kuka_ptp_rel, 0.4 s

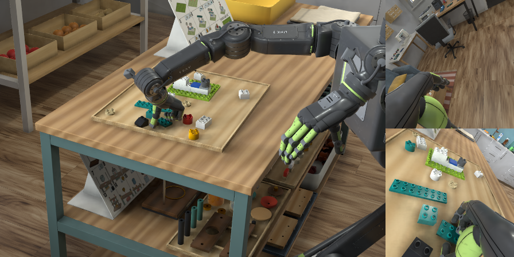R joints 88 17 -114 42 -87 107 -12, 556 -304 5, 7 -10 -99, -80 -59 0, 26, tips 17 18 106, 16 75 107, 6 44 74, -10 41 66, -21 39 60. L joints 15 99 21 124 97 -85 38, 358 355 293, 0 0 -100, -100 0 0, 96, tips 15 12 123, 21 -106 124, 4 -106 125, -13 -107 122, -28 -104 102. Torso joints 322. Base. Camera 817 1325 912, -19 -85 -49, -98 19 4

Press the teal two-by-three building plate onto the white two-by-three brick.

R: GRIP(20.0)
R: SET_thumb({thumb_x 0.3, thumb_y 4.1, thumb_z 0.2})
R: SET_index({index_x 0.2, index_y -3.3, index_z 0.4})
